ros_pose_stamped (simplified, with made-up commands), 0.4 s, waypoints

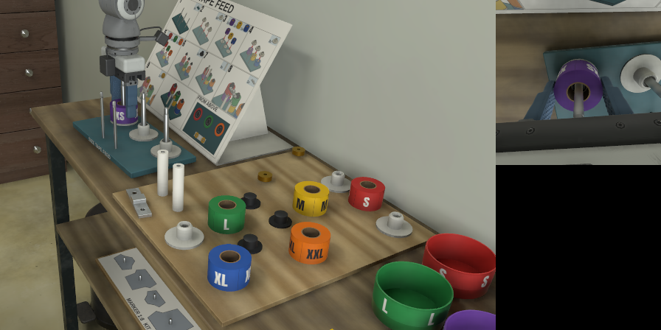R 463 98 866, -1 0 -100, 8 -100 0, 57. Camera 41 -984 1319, 51 73 -45, 84 -54 7
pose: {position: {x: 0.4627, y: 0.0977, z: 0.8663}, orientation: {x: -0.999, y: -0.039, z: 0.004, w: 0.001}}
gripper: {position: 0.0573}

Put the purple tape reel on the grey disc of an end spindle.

pose: {position: {x: 0.4626, y: 0.0975, z: 0.8660}, orientation: {x: -0.999, y: -0.039, z: 0.003, w: 0.000}}
gripper: {position: 0.0723}
